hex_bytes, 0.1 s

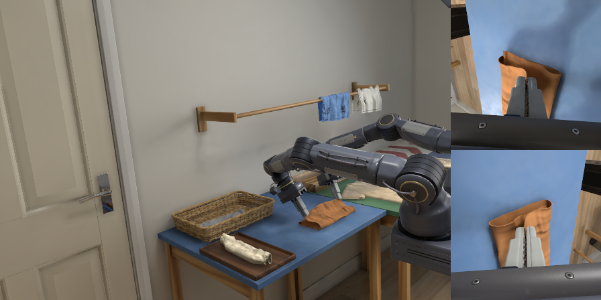R 435 577 1601, 19 85 -49, 56 -51 -66, 2. L 262 577 1450, 45 85 -26, -57 50 66, 2. Base. Camera 631, -2 20 98, 100 9 0

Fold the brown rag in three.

8017C482579B804818F7980D83D82486B7FB7E7F7C800800800
